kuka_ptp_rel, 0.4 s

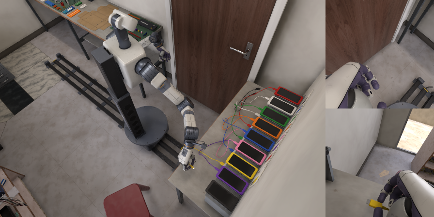R joints 25 32 104 101 -51 -80 51, -64 -763 886, 5 -38 -92, -99 -14 0, 3, tips 18 32 105, 19 55 108, 7 44 65, -10 42 58, -22 41 53. L joints 15 27 -27 126 52 -97 54, 365 63 841, -51 -44 -74, -86 21 46, 14, tips 17 -26 106, 17 -67 108, 7 -43 74, -10 -40 66, -21 -39 60. Torso joints 662. Base. Camera -317 -1032 2104, 26 48 -84, 79 -60 -10

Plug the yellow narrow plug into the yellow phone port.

R: PTP_REL {A1 4.49, A2 0.38, A3 -11.80, A4 1.71, A5 -5.49, A6 -6.82, A7 3.41}
R: GRIP(0.1)
L: GRIP(14.5)
